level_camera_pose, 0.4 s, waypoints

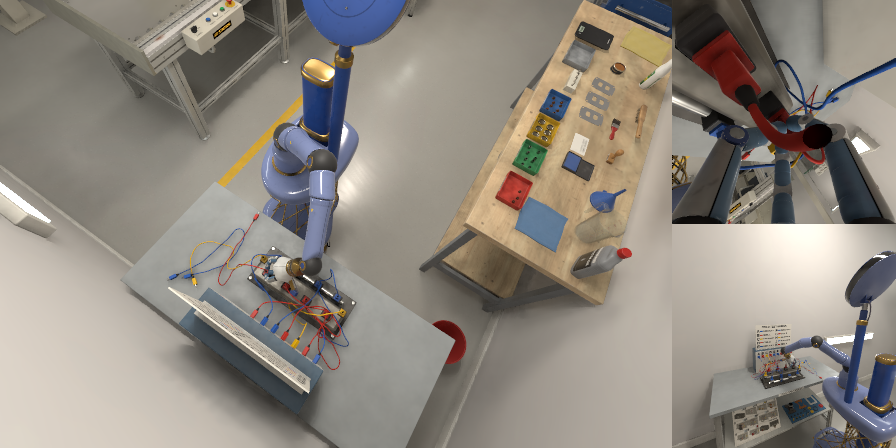R -166 1190 281, -63 77 8, -77 -64 1, 4, tips 0 -5 143, 12 5 146, -12 4 146. Base. Camera 1315, 7 92 38, 100 -7 0
R458798320437577508423436501004t500500500i500500500m500500500 B500500500

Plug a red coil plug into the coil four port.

R458797320437577508423437501009t500497500i501501500m499501500
